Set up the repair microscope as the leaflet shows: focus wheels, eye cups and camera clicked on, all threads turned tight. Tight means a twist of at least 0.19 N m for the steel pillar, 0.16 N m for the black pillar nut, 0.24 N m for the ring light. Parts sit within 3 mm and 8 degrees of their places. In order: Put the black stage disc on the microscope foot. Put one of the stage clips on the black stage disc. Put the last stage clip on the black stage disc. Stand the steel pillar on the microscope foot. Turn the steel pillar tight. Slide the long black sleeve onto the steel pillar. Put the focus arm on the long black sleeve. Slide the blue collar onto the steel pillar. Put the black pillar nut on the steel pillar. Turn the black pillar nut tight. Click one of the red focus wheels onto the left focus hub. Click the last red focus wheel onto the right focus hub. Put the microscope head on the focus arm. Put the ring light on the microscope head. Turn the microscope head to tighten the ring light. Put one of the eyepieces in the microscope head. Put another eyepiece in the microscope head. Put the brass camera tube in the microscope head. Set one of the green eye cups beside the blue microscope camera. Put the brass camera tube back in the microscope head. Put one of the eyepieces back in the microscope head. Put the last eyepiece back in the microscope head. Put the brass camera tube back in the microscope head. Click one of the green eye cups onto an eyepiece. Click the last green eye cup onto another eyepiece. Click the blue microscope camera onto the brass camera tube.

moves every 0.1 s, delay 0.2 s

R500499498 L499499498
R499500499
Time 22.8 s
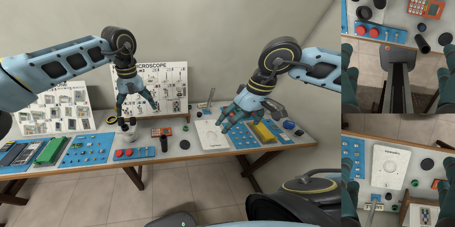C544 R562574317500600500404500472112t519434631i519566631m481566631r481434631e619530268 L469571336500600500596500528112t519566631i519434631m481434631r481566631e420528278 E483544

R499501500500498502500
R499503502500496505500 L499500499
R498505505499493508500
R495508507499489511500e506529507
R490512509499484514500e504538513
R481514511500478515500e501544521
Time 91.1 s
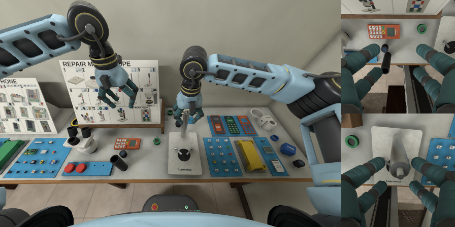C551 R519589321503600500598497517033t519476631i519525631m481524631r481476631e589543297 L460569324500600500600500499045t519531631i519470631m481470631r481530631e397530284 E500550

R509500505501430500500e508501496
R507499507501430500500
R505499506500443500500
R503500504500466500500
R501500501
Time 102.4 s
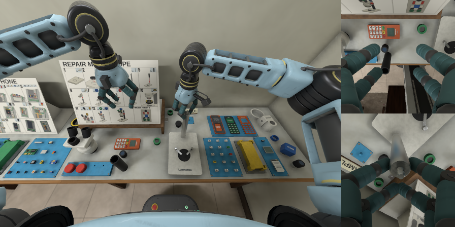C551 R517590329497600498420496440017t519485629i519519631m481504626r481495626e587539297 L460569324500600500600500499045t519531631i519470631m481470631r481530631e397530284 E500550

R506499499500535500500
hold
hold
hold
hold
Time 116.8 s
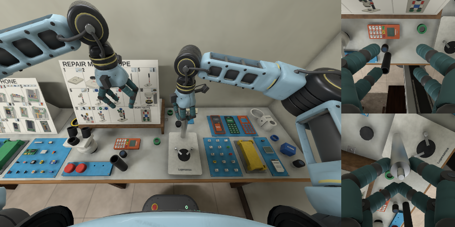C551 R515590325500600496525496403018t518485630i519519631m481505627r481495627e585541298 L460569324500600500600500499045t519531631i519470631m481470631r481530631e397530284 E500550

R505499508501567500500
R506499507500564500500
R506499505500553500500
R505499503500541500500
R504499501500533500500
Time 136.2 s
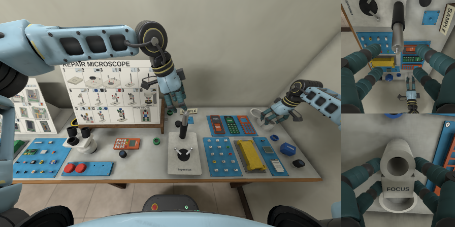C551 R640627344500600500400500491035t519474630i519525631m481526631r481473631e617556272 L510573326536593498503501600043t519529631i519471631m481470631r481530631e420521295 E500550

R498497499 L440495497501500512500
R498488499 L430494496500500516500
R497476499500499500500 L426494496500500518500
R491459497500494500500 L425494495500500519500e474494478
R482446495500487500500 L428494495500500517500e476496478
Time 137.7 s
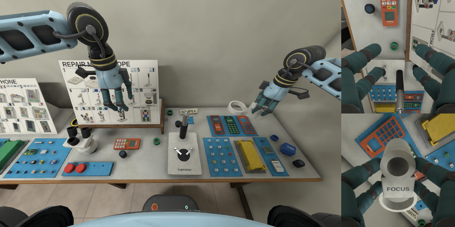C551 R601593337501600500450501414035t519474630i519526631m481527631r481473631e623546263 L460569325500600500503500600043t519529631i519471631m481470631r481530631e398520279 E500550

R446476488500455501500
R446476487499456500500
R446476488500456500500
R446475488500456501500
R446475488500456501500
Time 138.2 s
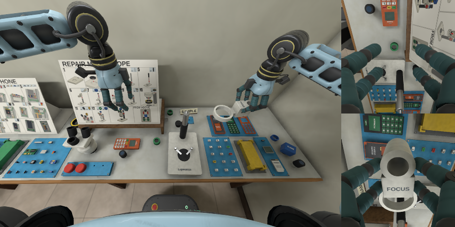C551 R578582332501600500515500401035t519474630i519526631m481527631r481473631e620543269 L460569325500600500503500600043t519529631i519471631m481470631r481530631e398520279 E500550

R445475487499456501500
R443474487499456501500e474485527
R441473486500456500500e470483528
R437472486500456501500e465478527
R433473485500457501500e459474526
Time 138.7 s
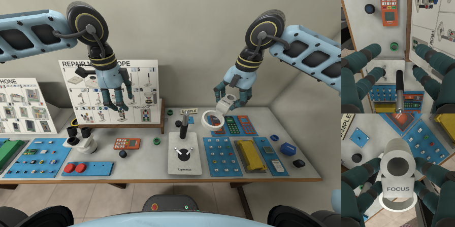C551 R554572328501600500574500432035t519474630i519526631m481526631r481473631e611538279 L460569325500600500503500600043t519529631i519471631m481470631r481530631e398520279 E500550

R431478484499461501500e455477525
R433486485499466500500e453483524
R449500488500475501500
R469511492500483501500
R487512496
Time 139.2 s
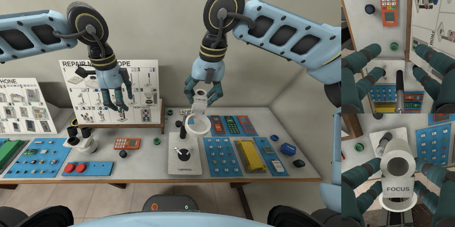C551 R525563322501600500599499486035t519474630i519526631m481526631r481473631e594528291 L460569325500600500503500600043t519529631i519471631m481470631r481530631e398520279 E500550

R496507498 L502499498
R500501498
hold
hold
hold
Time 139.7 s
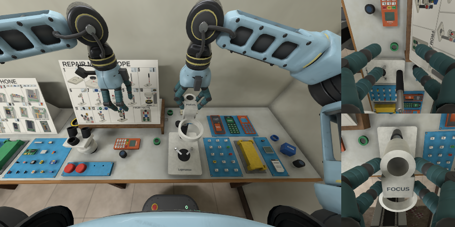C551 R519568321500600500600500497035t519474630i519526631m481526631r481473631e589529294 L460569324500600500503500600043t519529631i519471631m481470631r481530631e398520279 E500550

Rt500524491
R502499499 L501500499
L502500499
hold
hold
hold
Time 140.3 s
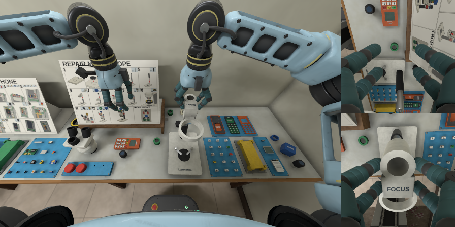C551 R520568321500600500600500497035t519474630i519526631m481526631r481473631e589530294 L460569325500600500503500600043t519529631i519471631m481470631r481530631e398520279 E500550

hold
R500499498499499500500
R499501498498499499500
R498506498498499499500
R498510499498499499500
R499513499
R500512499499499500500
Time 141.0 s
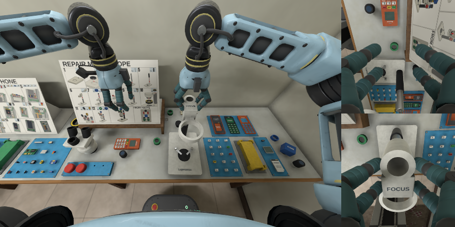C551 R519569321501600499600499498035t519474630i519526631m481526631r481473631e589530294 L460569325501600500503500600043t519529631i519471631m481470631r481530631e398520279 E500550

R500509498
R500506498
hold
hold
hold
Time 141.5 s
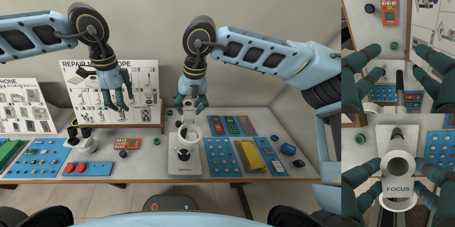C551 R519575321501600498600499499035t519474630i519526631m481526631r481473631e589533295 L460569325501600500503500600043t519529631i519471631m481470631r481530631e398520279 E500550

R501502499
R501507499
R501516498
R500523498
R500529498
R500529499
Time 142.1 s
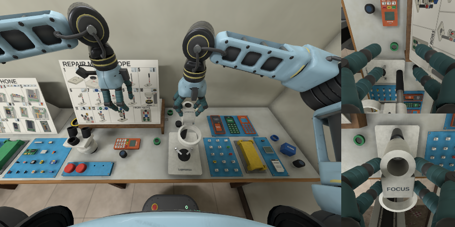C551 R519578321501600498600499499035t519474630i519526631m481526631r481473631e589534295 L460569325501600500503500600043t519529631i519471631m481470631r481530631e398520279 E500550

R501525498
R501519498t500524492m500461480
R500512498
R500505499
hold
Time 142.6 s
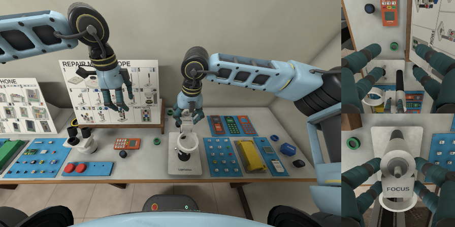C551 R519590320501600498600499499035t519474630i519526631m481526631r481473631e590540296 L460569325501600500503500600043t519529631i519471631m481470631r481530631e398520279 E500550

hold
R501500499t500518494i500470487m500469487r500530488
Rt500506498i500489497m500489497r500511497
Rt500499500i500501500m500501500r500499500
Rt500497500i500503500m500503500r500497500
Rt500496500i500505500m500505500r500496500
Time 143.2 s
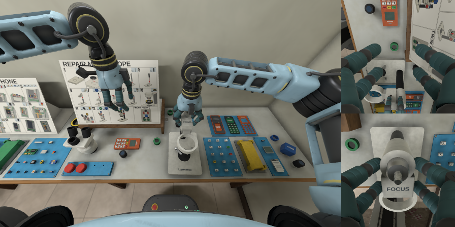C550 R519592321501600498600499499037t519473630i519526631m481527631r481472631e590540296 L460569325501600500503500600043t519529631i519471631m481470631r481530631e398520279 E500550

R500500499t500493501i500509500m500507500r500493500
Ri500507500r500495500
Ri500504500m500503500
Rt500499500
hold
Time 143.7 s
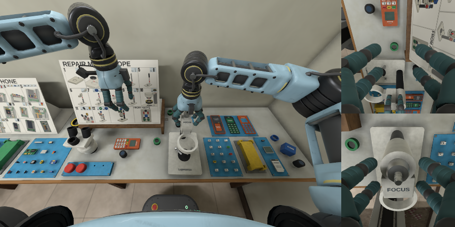C551 R519592321501600497600499499054t519465631i519535631m481535631r481465631e590541296 L460570325501600500503500600043t519529631i519471631m481470631r481530631e398520279 E500550

R500498499
R501488499
R502476500500501500500
R511460503500505500500e505482494
R524452507499510500500e512479489
R544461513498514500500
R560478518498517499500
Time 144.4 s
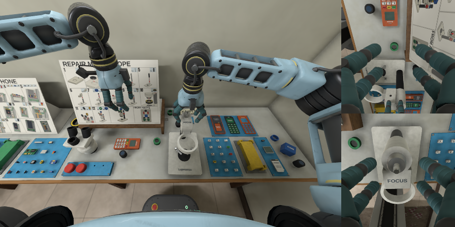C551 R520585321501600497600499497054t519465631i519535631m481535631r481465631e591537296 L460570325501600500503500600043t519529631i519471631m481470631r481530631e398520279 E500550

R571498520498519499500
R574510521497522498500
R575518519497523498500
R574520517497525497500
R575522514497526497500
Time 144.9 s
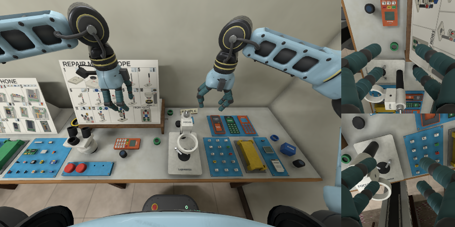C550 R545576329500600494596498471054t519465631i519535631m481535631r481465631e604536286 L460569325501600500503500600043t519529631i519471631m481470631r481530631e398520279 E500550

R575522511497527497500
R575524509497527496500e519510478
R575524507497527496500e515507481
R575525504497527495500
R575525502497527495500
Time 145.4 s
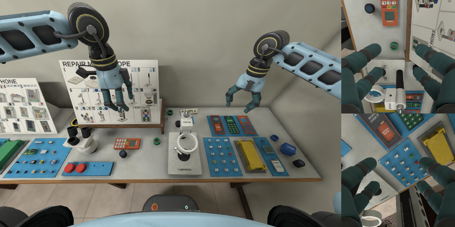C550 R578586335499599489577493436054t519465631i519535631m481535631r481465631e616542275 L460569325501600500503500600043t519529631i519471631m481470631r481530631e398520279 E500550

R575526498497527495500
R574527495497526495500
R573527490497525494500
R572528486497524494500
R570531481497522494500
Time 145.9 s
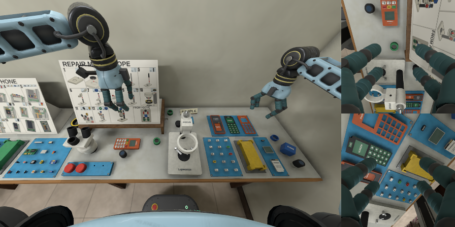C550 R610597336499599484544486412054t519465631i519535631m481535631r481465631e620546268 L460569325501600500503500600043t519529631i519471631m481470631r481530631e398520279 E500550

R565536479498521495500
R548547481498518495500
R530556485498515495500
R513553488498511496500
R504541491499507497500
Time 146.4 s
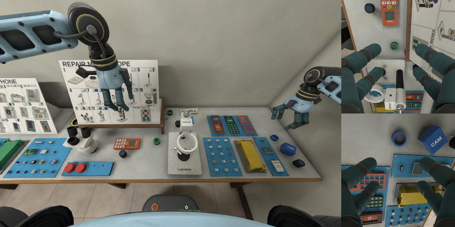C550 R639612328498598479512480403054t519465631i519535631m481535631r481465631e622551265 L460569325500600500503500600043t519529631i519471631m481470631r481530631e398520279 E500550

R500524494500504498500e499505502
Re499500501
hold
hold
hold
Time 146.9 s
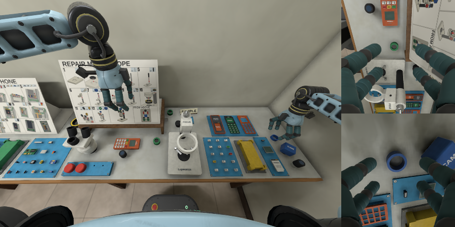C550 R643628325499597477500477403054t519465631i519535631m481535631r481465631e621555266 L460569325500600500503500600043t519529631i519471631m481470631r481530631e398520279 E500550

hold
hold
R498498499
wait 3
R500503498t500506500i500494500m500494500r500506500
R500507498t500501500i500498500m500498500r500502500
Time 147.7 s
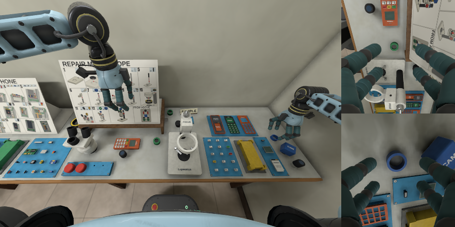C550 R643628325500597478500478403054t519465631i519535631m481535631r481465631e621554266 L460569325500600500503500600043t519529631i519471631m481470631r481530631e398520279 E500550

R501514496t500505499i500492499m500492499r500508499
R501517495t500505500i500495500m500495500r500505500
R501516495i500495500m500495500
R500511497t500504501i500496501m500496501r500504501
Rt500501500i500499500m500499500r500501500
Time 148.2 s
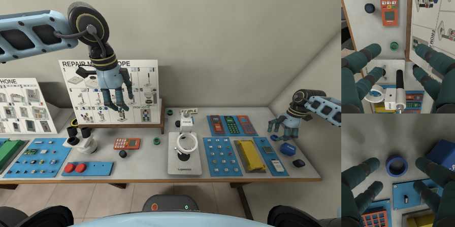C550 R643632324499597477500477403042t519471631i519529631m481529631r481471630e621556266 L460569325500600500503500600043t519529631i519471631m481470631r481530631e398520279 E500550

Rt500504499i500493499m500493499r500507499
Rt500501500i500499500m500499500r500501500
R499499498t500504499i500495499m500495499r500505499
Rt500499500i500501500m500501500r500499500
Rt500500501
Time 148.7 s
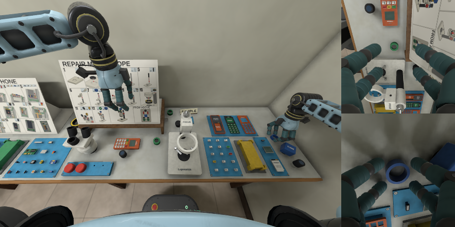C550 R643635324500597478500478403032t519475631i519523631m481523631r481476631e621557267 L460569325500600500503500600043t519529631i519471631m481470631r481530631e398520279 E500550

Rt500503501i500496501m500496501r500503501
Ri500496501m500496501
Rt500506499i500496500m500496500
Rt500506500i500495500m500495500r500505500
Rt500505500i500494500m500495500r500505500
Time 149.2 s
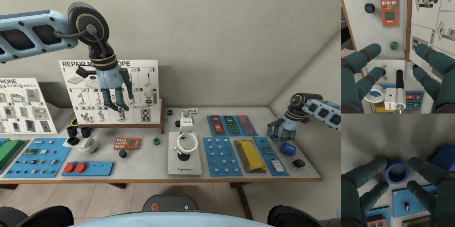C550 R643636323500597478500478403025t519479631i519520631m481520631r481479631e621557266 L460569325500600500503500600043t519529631i519471631m481470631r481530631e398520279 E500550

Rt500505500m500495500r500505500
Rt500505500i500495500m500495500r500505500
Rt500505500i500494500m500495500r500505500
Rt500501500i500498500m500499500r500501500
Rt500503498i500494497m500494497r500506497
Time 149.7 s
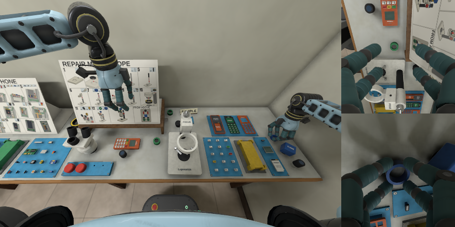C550 R643636323500597478500478403011t519487631i519514632m481514631r481485631e621557266 L460569325500600500503500600043t519529631i519471631m481470631r481530631e398520279 E500550

Rt500506497i500490495m500489495r500511495
Rt500508496i500488494m500486494r500514494
Ri500490496m500488495
hold
R500499500
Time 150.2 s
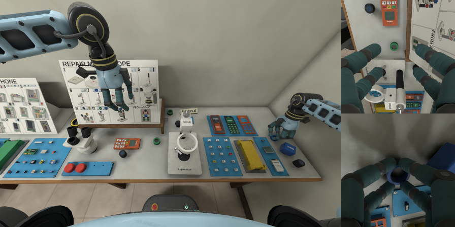C550 R643635323500597477500477403002t519491629i519509629m481510630r481488630e621557267 L460569325500600500503500600043t519529631i519471631m481470631r481530631e398520280 E500550

R500490502t500504499
R498478504
R490461507
R478449507
R460447506 L498499498
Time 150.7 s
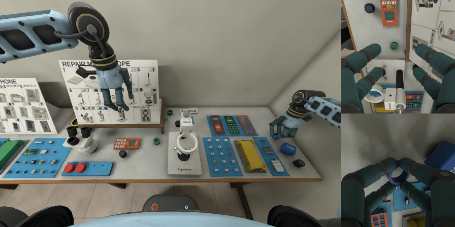C551 R643631324500597478500478403001t519492629i519509630m481510630r481489630e621556266 L460569325500600500503500600043t519529631i519471631m481470631r481530631e398520279 E500550

R445451503
R433458500
R428463498t499503499
R425467497e496489507
R424468497
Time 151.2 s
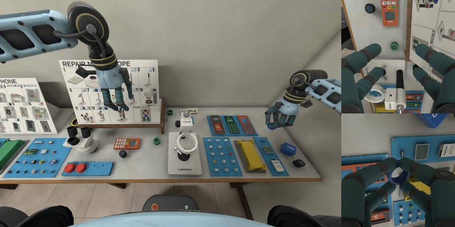C550 R623610327500598478500478402001t519492629i519509630m481510630r481489630e623550263 L460569325500600500503500600043t519529631i519471631m481470631r481530631e398520279 E500550

R424468497499501501500
R424468497
R424469497
R424469496
R424469496
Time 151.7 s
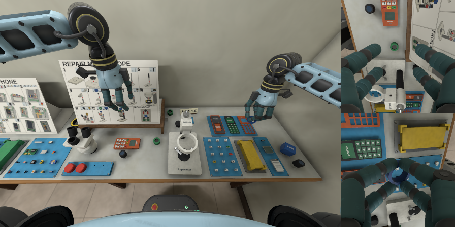C550 R590596327501598478499478402001t519492629i519509630m481510630r481489630e621546267 L460569325500600500503500600043t519529631i519471631m481470631r481530631e398520279 E500550

R424468496e471484534
R424469497500501501500e466482535
R424469497e462482534
R424470496e455480534
R424471496
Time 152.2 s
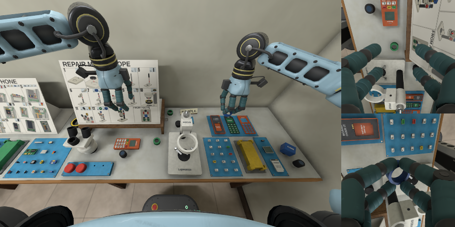C551 R557583326501598478498478402001t519492629i519509630m481510630r481489630e610540281 L460569325500600500503500600043t519529631i519471631m481470631r481530631e398520279 E500550

R424477496
R427485496
R444500496
R464512497
R484514498
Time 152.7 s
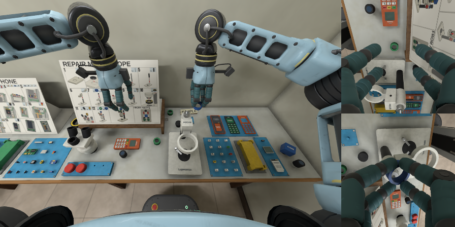C551 R525572326501598478498478402001t519492629i519509630m481510630r481489630e590532295 L460569325500600500503500600043t519529631i519471631m481470631r481530631e398520279 E500550

hold
hold
hold
hold
hold
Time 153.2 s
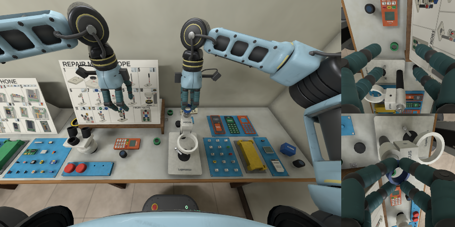C551 R519576326500598478498478402001t519492629i519509630m481510630r481489630e583533298 L460569325500600500503500600043t519529631i519471631m481470631r481530631e398520279 E500550

R500500499
hold
R501501499
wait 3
R501499499498505501500
R502498499496511502500
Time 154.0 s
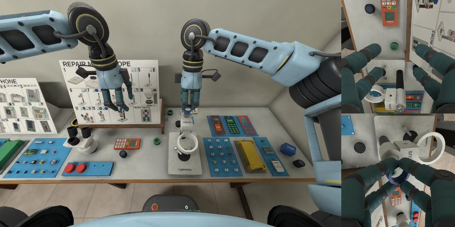C551 R519577326500598478498478402001t519492629i519509630m481510630r481489630e584533298 L460569325501600500503500600043t519529631i519471631m481470631r481530631e398520279 E500550

R503497500493519504500m501489495
R504497501491525504500
R504498501488529504500
R504498501487529504500
R504500500489523503500
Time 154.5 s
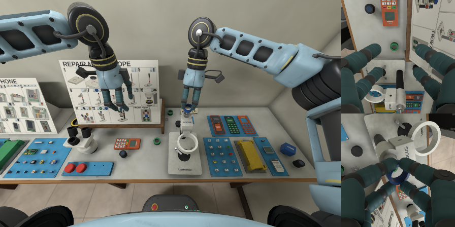C551 R520576326489595471476469408001t519492629i519509630m481510630r481489630e586535297 L460569325501600500503500600043t519529631i519471631m481470631r481530631e398520279 E500550

R503503500492516502500
R502503499496509501500
hold
R500500499
hold
